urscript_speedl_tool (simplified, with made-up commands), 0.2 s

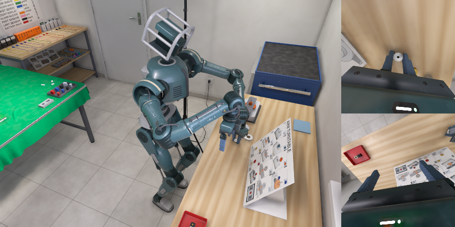R 225 720 728, 0 100 0, 51 0 86, 110. L 373 1022 1024, 0 100 1, -58 -1 82, 25. Base. Camera 1037, -2 61 79, 100 3 0

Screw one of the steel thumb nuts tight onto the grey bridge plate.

right: speedl(in_tool([0.000, 0.000, 0.000, 0.00, 0.00, 0.00]), a=5)
right: rq_move(0)
left: speedl(in_tool([-0.003, 0.000, -0.020, 0.00, 0.00, 0.00]), a=5)
left: rq_move(222)
set_base([0.000, 0.000, 0.00])
